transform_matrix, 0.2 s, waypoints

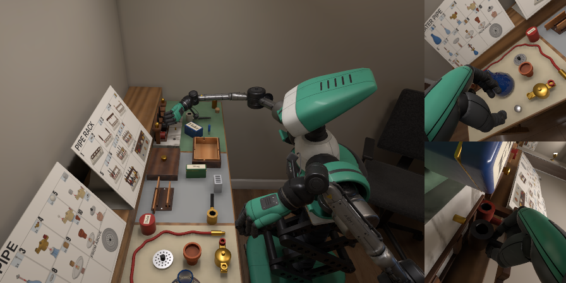R 706 -420 83, 93 9 -36, -9 100 2, 3, tips 16 35 124, 16 61 125, 7 45 62, -10 43 56, -22 41 51. L 374 360 262, 0 0 -100, -100 -1 0, 31, tips 15 -24 124, 23 -70 125, 6 -70 125, -10 -41 66, -21 -39 59. Base. Camera 533 805 867, -6 -80 -59, -100 4 5
right matrix: -0.357 -0.092 0.930 0.706 -0.018 0.996 0.092 -0.420 -0.934 0.017 -0.357 0.083; gripper: 0.003; thumb: 0.016 0.035 0.124; index: 0.016 0.061 0.125; middle: 0.007 0.045 0.062; ring: -0.010 0.043 0.056; little: -0.022 0.041 0.051
left matrix: 0.008 -1.000 -0.004 0.374 -1.000 -0.008 0.000 0.360 0.000 0.004 -1.000 0.262; gripper: 0.031; thumb: 0.015 -0.024 0.124; index: 0.023 -0.070 0.125; middle: 0.006 -0.070 0.125; ring: -0.010 -0.041 0.066; little: -0.021 -0.039 0.059
base: 0.000 0.000 0.000

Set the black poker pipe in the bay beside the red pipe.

right matrix: -0.366 -0.092 0.926 0.707 -0.001 0.995 0.098 -0.420 -0.931 0.035 -0.364 0.080; gripper: 0.000; thumb: 0.017 0.048 0.120; index: 0.018 0.049 0.121; ring: -0.010 0.043 0.055; little: -0.021 0.041 0.051
left index: 0.023 -0.069 0.125; little: -0.021 -0.039 0.060
